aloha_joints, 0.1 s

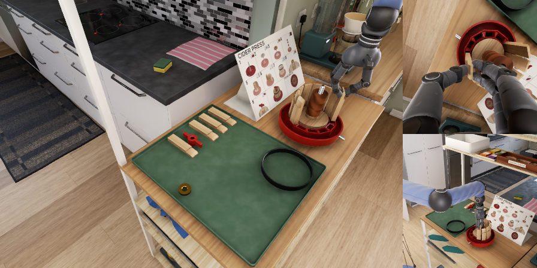R joints 102 69 -114 103 -74 2 80, 683 -558 198, 3 3 -100, 73 68 4, 5, tips 0 -14 176, 15 13 178, -15 14 177. Torso joints 901. Base. Camera 295 295 736, 61 -38 -69, -53 -85 -1
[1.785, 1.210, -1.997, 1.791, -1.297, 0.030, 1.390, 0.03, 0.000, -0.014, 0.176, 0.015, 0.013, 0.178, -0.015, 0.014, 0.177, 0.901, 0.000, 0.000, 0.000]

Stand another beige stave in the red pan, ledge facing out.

[1.777, 1.213, -1.995, 1.787, -1.289, 0.040, 1.392, 0.00, 0.000, -0.001, 0.171, 0.015, 0.003, 0.174, -0.015, 0.004, 0.174, 0.901, 0.000, 0.000, -0.001]
